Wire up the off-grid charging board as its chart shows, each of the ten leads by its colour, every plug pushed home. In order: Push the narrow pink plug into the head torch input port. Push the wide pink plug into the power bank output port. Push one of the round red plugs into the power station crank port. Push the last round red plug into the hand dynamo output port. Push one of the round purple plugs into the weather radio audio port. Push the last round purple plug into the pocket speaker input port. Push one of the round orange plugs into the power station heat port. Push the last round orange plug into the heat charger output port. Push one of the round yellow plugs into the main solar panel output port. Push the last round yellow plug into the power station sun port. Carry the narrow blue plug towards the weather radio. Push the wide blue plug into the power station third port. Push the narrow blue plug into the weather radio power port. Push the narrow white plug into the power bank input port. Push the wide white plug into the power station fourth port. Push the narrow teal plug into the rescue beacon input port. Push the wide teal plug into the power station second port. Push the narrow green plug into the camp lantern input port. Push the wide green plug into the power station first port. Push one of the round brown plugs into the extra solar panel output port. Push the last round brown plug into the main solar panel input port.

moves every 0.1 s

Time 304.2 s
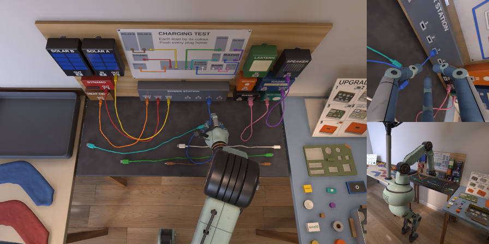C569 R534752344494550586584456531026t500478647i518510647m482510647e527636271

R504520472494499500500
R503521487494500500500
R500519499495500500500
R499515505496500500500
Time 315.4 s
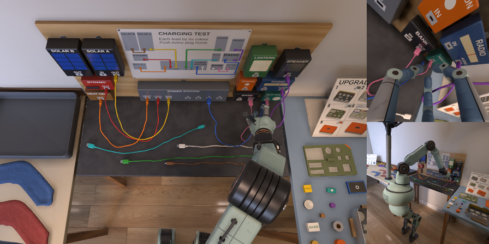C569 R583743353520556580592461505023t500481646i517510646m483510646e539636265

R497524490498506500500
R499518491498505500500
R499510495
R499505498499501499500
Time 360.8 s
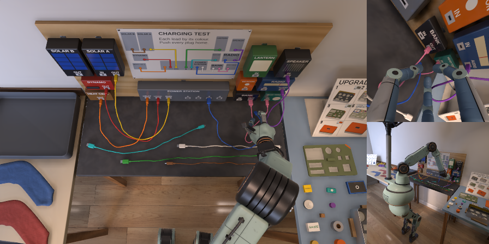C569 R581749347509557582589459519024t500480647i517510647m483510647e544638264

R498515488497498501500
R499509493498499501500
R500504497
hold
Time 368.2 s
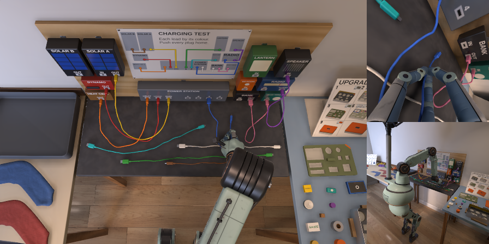C569 R556773339508559580590460520000t500493648i504503648m493505649e538651276

hold
hold
hold
hold
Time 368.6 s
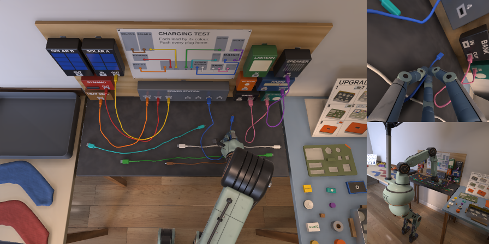C569 R556773339508559580590460520000t500493648i504503648m494505649e538651276

hold
hold
hold
hold
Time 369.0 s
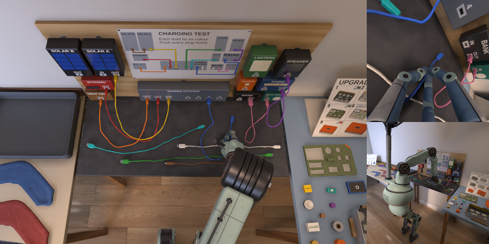C569 R556773339508559580590460520000t500493648i504503648m494505649e538651276

R500501500t500509495i492495494m512492492
Rt500501497i500499497m503497496
Rt500490499i510505499m493503498
Rt500486499i514508500m488505498
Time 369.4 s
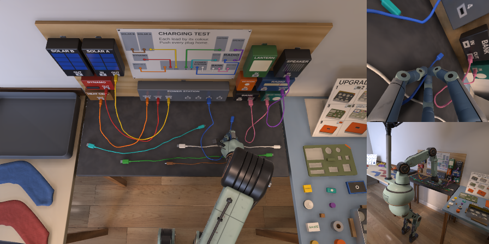C569 R556774339508559580590460520002t500490647i506503646m492506648e538651276

Rt500487499i513508500m488506498
R500499500i507505501m492504500
Rt500496500i503502500m497502500
R500499500
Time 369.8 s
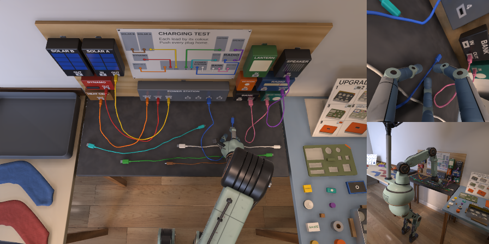C569 R556773339508559580590460520026t500479646i518511646m482511646e538651276

R500499500i499499500
R500498500t500503499i495497498m505497498
R500495500t500507498i491494496m509495496
R500492500t500499501i501500501m499501501
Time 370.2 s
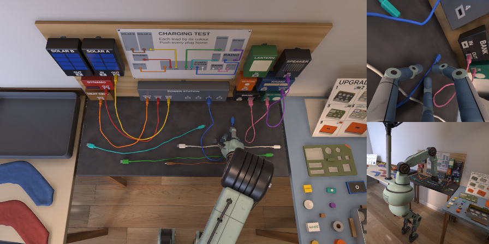C569 R556772339508559580590460520019t500481645i514508645m485508645e538650275

R500488502t500498501i504502502m496502502
R500487505
R501490511500503500500
R502495515500506501500
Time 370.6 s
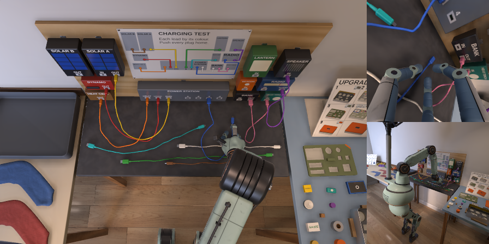C569 R556767341510559580590460518025t500479646i518510647m482510646e536646274

R502498518500507500500
R502500517500507500500
R502501512500505500500
R501501505
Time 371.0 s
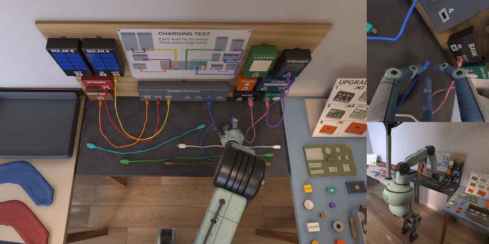C569 R557767348517559579591461510026t500479646i518510647m482510646e533647276

R501500502500501500500
hold
hold
hold
hold
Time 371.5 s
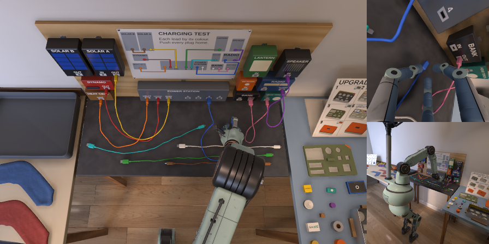C569 R557767348518559579592461509026t500479646i518510647m482510646e532647276

R502503506
R504507513500501500500t500499500i501501500
R505508516
R505508514
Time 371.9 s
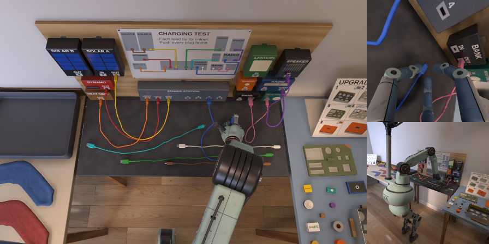C569 R559770354518559579592461508027t500478646i519511647m482510646e533651278

R503507509
R501507505
R500508503
R500507502t500505500i495497500m505497500
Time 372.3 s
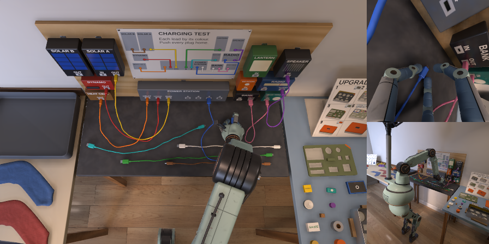C569 R560773356518559579592461508027t500478646i519511647m482510646e533654280

R500505501t500511500i490494500m509495500
R500504500t500508501i493496500m507496500
Rt500502499i495497498m504497498
R501503500t500502497i494497495m507493494
